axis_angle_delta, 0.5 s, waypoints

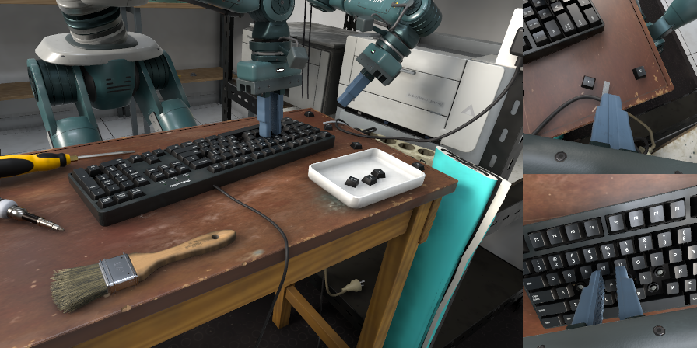R 468 78 35, 12 0 -99, 0 -100 0, 15. L 469 290 56, -36 -43 -83, -76 65 0, 0. Base. Camera 921 -359 289, -64 60 -49, 65 75 7

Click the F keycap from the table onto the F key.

right position: 0.0 0.0 -0.1; gripper: 3.0
left position: 0.0 0.0 0.0; gripper: 0.0
base: 0.0 0.0 0.0
